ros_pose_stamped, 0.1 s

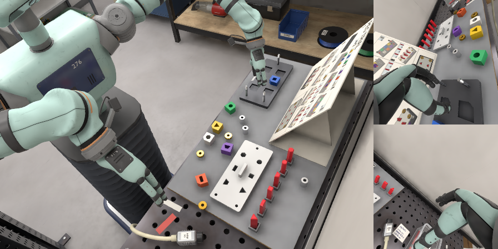R 525 -110 367, 0 0 -100, 100 0 0, 81, tips 13 -10 103, 18 89 104, 3 89 105. L 410 495 99, 0 2 -100, -79 62 1, 45, tips 13 -10 105, 17 -68 105, 4 -68 105. Base. Camera 823 -190 866, -51 38 -78, 75 64 -18
right_pose: {position: {x: 0.5245, y: -0.1100, z: 0.3670}, orientation: {x: 0.707, y: 0.707, z: -0.001, w: 0.001}}
right_gripper: {position: 0.0806}
right_thumb: {thumb_x: 0.0126, thumb_y: -0.0103, thumb_z: 0.1033}
right_index: {index_x: 0.0178, index_y: 0.0890, index_z: 0.1043}
right_middle: {middle_x: 0.0034, middle_y: 0.0895, middle_z: 0.1053}
left_pose: {position: {x: 0.4101, y: 0.4954, z: 0.0994}, orientation: {x: -0.438, y: 0.899, z: 0.010, w: 0.008}}
left_gripper: {position: 0.0452}
left_thumb: {thumb_x: 0.0128, thumb_y: -0.0104, thumb_z: 0.1045}
left_index: {index_x: 0.0174, index_y: -0.0680, index_z: 0.1052}
left_middle: {middle_x: 0.0035, middle_y: -0.0684, middle_z: 0.1052}
base: {forward: 0.0000, left: 0.0000, turn_left: 0.000}

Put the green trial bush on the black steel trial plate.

right_pose: {position: {x: 0.5248, y: -0.1104, z: 0.3668}, orientation: {x: 0.707, y: 0.707, z: 0.000, w: 0.001}}
left_pose: {position: {x: 0.3959, y: 0.4532, z: 0.0995}, orientation: {x: -0.250, y: 0.968, z: 0.005, w: 0.004}}
left_gripper: {position: 0.0482}
left_thumb: {thumb_x: 0.0128, thumb_y: -0.0085, thumb_z: 0.1045}
left_index: {index_x: 0.0174, index_y: -0.0697, index_z: 0.1051}
left_middle: {middle_x: 0.0030, middle_y: -0.0701, middle_z: 0.1052}
base: {forward: 0.0001, left: 0.0000, turn_left: 0.000}
